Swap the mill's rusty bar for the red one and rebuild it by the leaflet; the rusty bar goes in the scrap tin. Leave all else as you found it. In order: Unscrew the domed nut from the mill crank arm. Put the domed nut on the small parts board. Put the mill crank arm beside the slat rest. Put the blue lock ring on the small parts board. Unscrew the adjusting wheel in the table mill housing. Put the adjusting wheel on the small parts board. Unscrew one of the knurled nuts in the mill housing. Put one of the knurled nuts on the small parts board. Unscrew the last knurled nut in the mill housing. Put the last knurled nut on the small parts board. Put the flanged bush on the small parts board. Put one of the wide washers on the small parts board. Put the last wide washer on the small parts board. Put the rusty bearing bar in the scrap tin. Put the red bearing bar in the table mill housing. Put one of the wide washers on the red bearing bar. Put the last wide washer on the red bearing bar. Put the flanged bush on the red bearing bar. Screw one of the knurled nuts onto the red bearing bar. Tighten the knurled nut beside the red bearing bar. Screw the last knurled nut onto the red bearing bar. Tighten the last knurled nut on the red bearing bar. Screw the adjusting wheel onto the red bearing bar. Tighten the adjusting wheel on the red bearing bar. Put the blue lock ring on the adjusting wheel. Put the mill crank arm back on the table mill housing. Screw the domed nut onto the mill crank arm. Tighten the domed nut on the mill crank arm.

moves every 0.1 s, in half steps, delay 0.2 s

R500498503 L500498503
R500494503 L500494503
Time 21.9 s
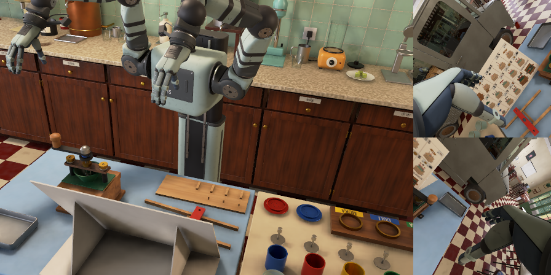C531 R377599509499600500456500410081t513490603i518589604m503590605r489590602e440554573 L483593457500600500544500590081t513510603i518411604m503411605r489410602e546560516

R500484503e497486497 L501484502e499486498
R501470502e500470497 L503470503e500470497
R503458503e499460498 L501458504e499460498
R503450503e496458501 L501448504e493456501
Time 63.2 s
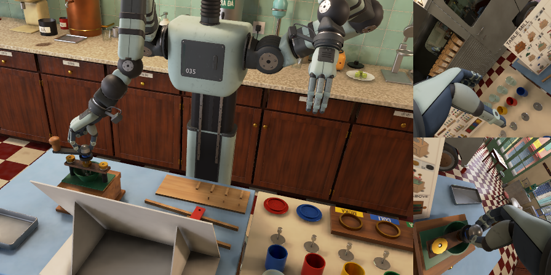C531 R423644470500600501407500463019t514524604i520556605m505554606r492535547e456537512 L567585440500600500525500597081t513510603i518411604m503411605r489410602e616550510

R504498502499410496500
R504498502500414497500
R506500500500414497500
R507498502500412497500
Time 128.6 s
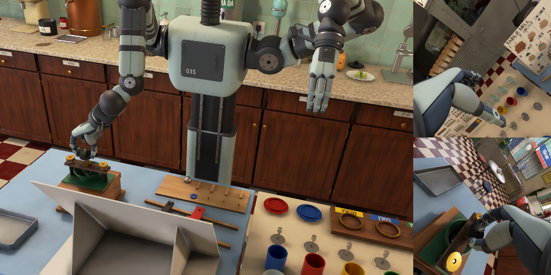C531 R423650470500600501402500519030t514518604i520561606m506560606r492535548e457547504 L567585440500600500525500597081t513510603i518411604m503411605r489410602e616551509

R503498503500390497500
R504500505500394497500
R504500505497406497500
R504500505497416497500
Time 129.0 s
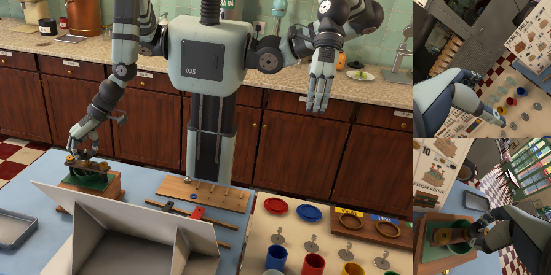C531 R422650470499600501420500440030t514518604i520561606m506561606r492536547e452539510 L567585439500600500525500597081t513510603i518411604m503411605r489410602e616551509

R504500505500418497500
R504500505500418497500
R505500503500416497500
R505500503502408496500
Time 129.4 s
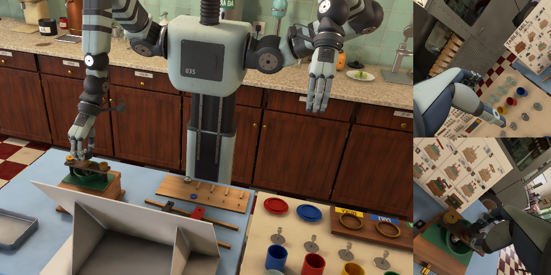C531 R422650470499600500480500402030t512519604i519562606m506561606r492536547e425537522 L567585440500600500525500597081t513510603i518411604m503411605r489410602e616551509

R505500503502396496500
R504500502500390497500
R503500503500388497500
R503500503502388499500
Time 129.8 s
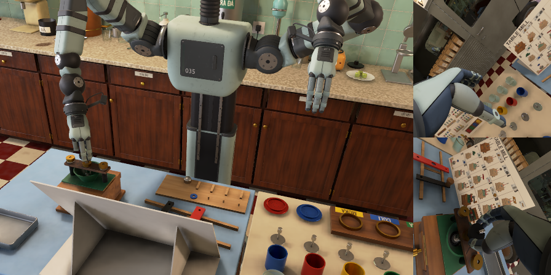C531 R422650470499600500543500410030t511518604i519560605m505561606r492536547e413542528 L567585440500600500525500597081t513510603i518411604m503411605r489410602e616551509

R503500503502388499500
R501498504500390500500
R501498504500390500500
R501500504502388499500
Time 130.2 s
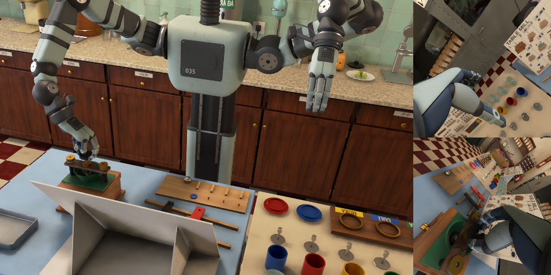C531 R422650470500600500596500471030t512516604i519559605m505559605r492536547e411550521 L567585440500600500525500597081t513510603i518411604m503411605r489410602e616551509

R501500504502390499500
R500498503500390500500
R500498503500390500500
R500498503500390500500
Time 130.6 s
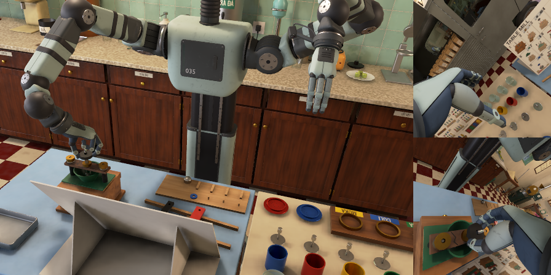C531 R423650470500600500579500561030t513516604i519559605m506559605r492536547e420562506 L567585440500600500525500597081t513510603i518411604m503411605r489410602e616551509

R498498501500394500500
R498490501498428501500
R500478503498472501500
R504462505
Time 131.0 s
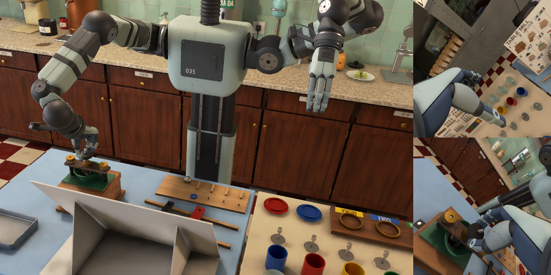C531 R423649470500600500519500598030t513517604i520560605m506560606r492536547e437566497 L567585439500600500525500597081t513510603i518411604m503411605r489410602e616551509

R511452504500506500500
R543464510500518500500
R580486518500530503500
R600506524500544503500
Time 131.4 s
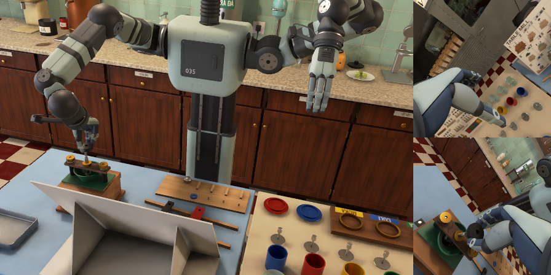C531 R425642471501600500520500598030t513517604i520560605m506560606r492536547e438561498 L567585440500600500525500597081t513510603i518411604m503411605r489410602e616551509

R605524522500560500500e515476511
R602538522500570500500e502484509
R594548522500578500500
R588556521499582498500
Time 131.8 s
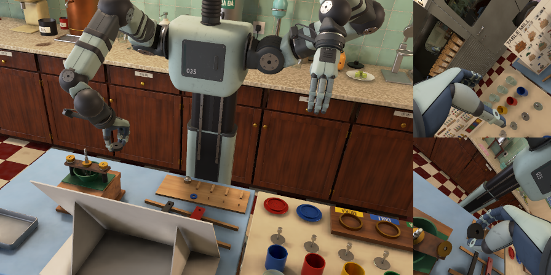C531 R447645474499600500554500584030t513517604i520560605m506560606r492536547e444554500 L568586440499600500525500597081t513510603i518411604m503411605r489410602e616551509

R587562520499584498500
R587568520500584500500
R584572520500580500500
R580574518500572500500
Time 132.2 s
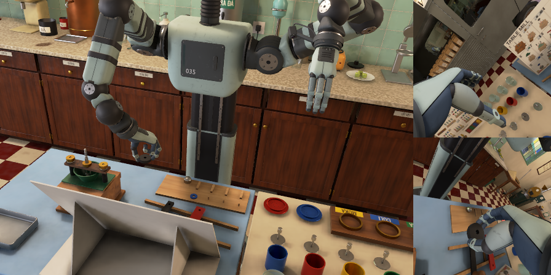C531 R469660479500600501595500530030t513517604i520560605m506560606r492536547e446554500 L567585440500600500525500597081t513510603i518411604m503411605r489410602e616551509

R575574516498564501500
R563572514497550500500t499516496i500493498r500501500
R547568512497534500500
R526556509500520500500
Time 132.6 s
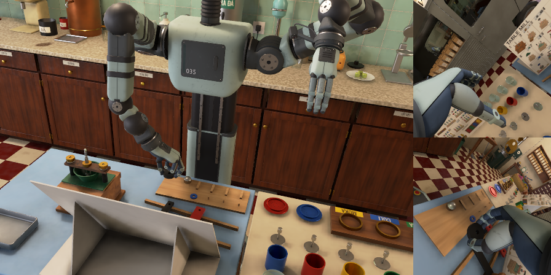C531 R486676482500600501599500484030t513517604i520560605m506560606r492536547e450563495 L568585440500600500525500597081t513510603i518411604m503411605r489410602e616551509

R510540505500508500500
R500520503t502516497i499494499m499492497
hold
hold
